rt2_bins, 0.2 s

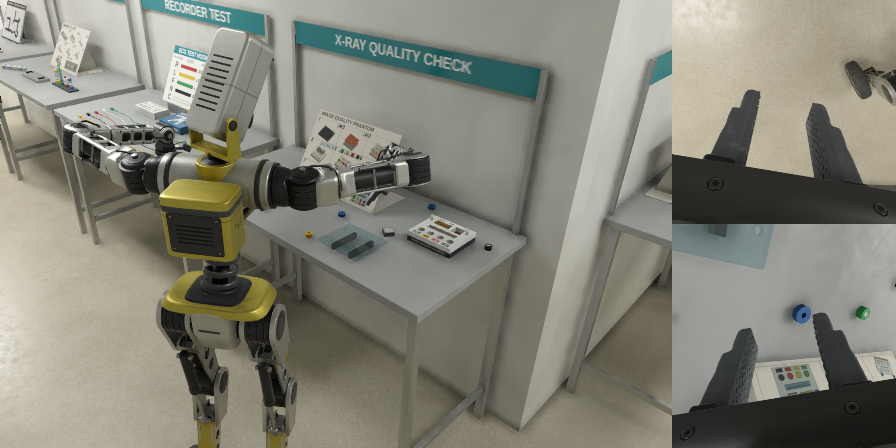R 498 -306 125, 17 50 -85, 0 86 51, 45. L 438 355 115, 0 0 -100, -69 -72 0, 38. Base. Camera -1191 -550 984, 85 17 -49, 20 -98 0

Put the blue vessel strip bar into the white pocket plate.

0 128 128 128 128 128 128 151 128 128 128 128 128 128 168 157 129 148
